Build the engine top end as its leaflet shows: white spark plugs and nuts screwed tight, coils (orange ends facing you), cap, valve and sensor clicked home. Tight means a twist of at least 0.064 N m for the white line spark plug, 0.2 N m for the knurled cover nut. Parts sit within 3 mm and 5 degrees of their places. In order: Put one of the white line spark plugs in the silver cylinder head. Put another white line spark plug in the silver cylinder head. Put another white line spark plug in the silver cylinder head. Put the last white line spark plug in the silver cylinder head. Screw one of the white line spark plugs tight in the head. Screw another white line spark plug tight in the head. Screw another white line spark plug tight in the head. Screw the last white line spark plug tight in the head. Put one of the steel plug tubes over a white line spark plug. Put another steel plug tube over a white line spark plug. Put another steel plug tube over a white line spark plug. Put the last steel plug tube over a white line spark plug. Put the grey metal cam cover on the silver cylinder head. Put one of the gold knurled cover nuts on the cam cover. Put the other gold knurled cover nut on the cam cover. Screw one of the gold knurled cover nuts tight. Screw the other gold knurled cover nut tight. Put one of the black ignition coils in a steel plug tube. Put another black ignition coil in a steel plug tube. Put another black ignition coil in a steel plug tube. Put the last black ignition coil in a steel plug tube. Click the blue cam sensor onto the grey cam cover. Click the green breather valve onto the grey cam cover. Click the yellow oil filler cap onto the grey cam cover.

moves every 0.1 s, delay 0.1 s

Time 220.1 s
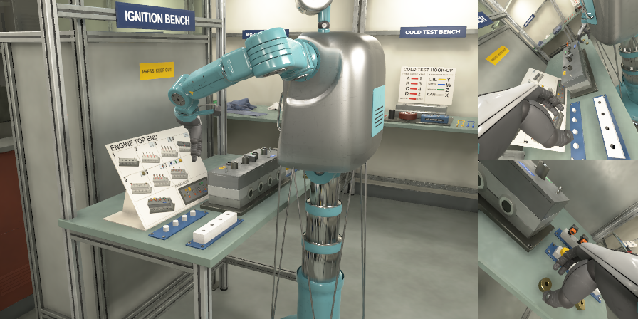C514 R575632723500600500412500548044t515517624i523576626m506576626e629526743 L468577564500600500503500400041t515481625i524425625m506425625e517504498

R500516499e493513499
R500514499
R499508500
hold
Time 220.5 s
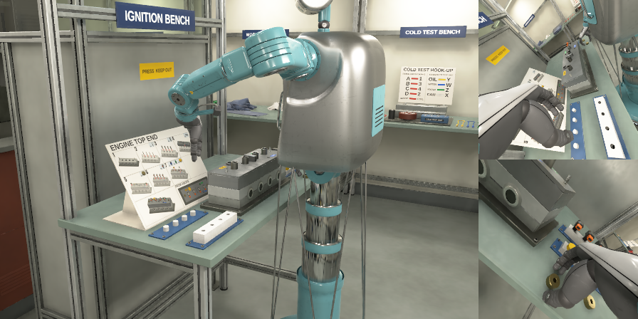C514 R575639722500600500412500548044t515517624i523576626m506576626e627532742 L468577564500600500503500400041t515481625i524425625m506425625e517503498

hold
Rt500503500i500496500m500497500
Rt500505500i500494500m500494500
hold
Rt500504500i500494500m500494500
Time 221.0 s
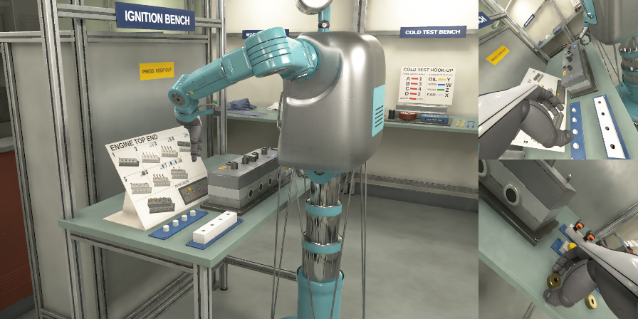C514 R575639722500600500412500548037t515520624i523572626m506573626e627532742 L468577564500600500503500400041t515481625i524425625m506425625e517503498

Rt500504500i500494500m500494500
Ri500494500m500494500
Rt500504500i500494500m500494500
Rt500504500i500494500m500494500
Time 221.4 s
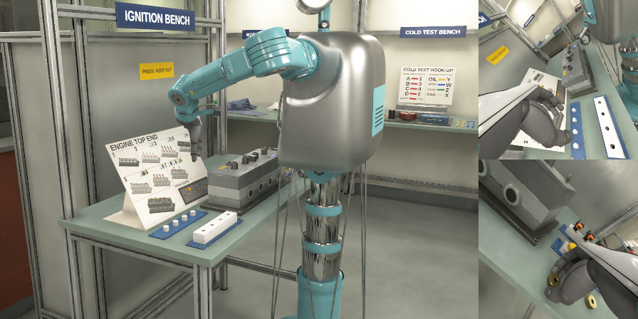C514 R575639722500600500412500548026t515524624i523565626m506566626e627532742 L468577564500600500503500400041t515481625i524425625m506425625e517503498

Rt500504500i500494499m500494499
Rt499500500i500493499m500499499
Rt500502499i500498499m500498499
Rt500507499i500498500m500497499
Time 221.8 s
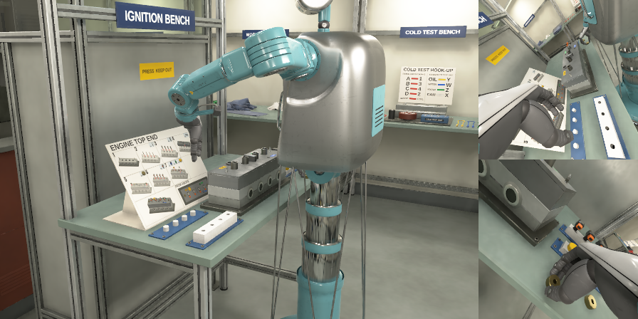C514 R575639722500600500412500548021t515525625i524559626m506562625e627532742 L468577564500600500503500400041t515481625i524425625m506425625e517503498

Rt501512498i499497499m500495499
Rt501509498i499497499m500496499
Rt501509498i499496498m500495498
R500499501
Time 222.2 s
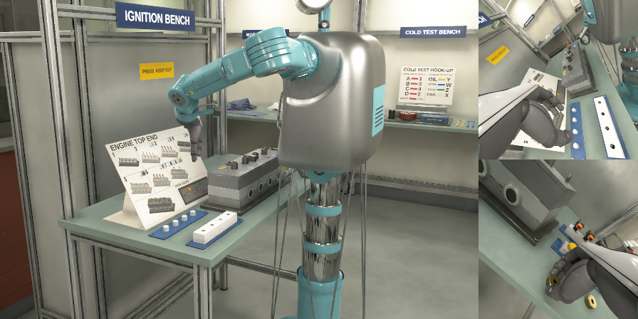C514 R575639722500600500412500548019t515527624i524560626m506562626e627532742 L468577564500600500503500400041t515481625i524425625m506425625e517503498

R500491501
R499482500
R496478500
R491476499
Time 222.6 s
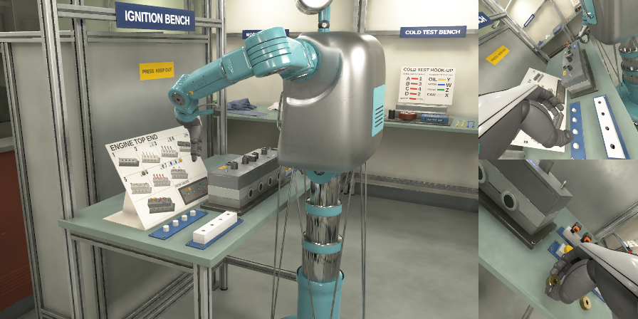C514 R575634722500600500412500548019t516527624i524560625m506562626e628529743 L468577564500600500503500400041t515481625i524425625m506425625e517503498

R479473498500498499500t501510498i499495499m500494498
R467470497500497499500t501511497
R459469496500497500500t501512497
R456469495500497501500
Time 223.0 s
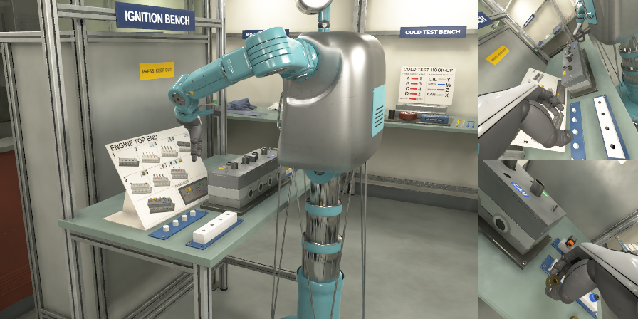C514 R564622721501600500411501545018t516527624i524560626m507561626e628524744 L468577564500600500503500400041t515481625i524425625m506425625e517503498

R454468495499497501500i499494498m499493497
R454468495500497500500
R453470493500497500500
R453472490500497500500
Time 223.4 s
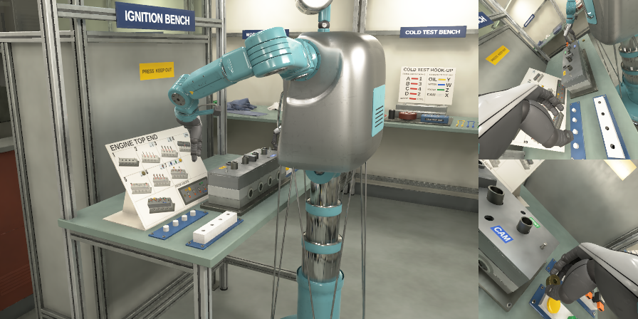C514 R545608719500600500409500541018t516527624i524559625m506561626e623526746 L468577564500600500503500400041t515481625i524425625m506425625e517503498

R453474484500497500500e463518505
R454478479500497500500
R455484473500497500500
R456489468500497501500
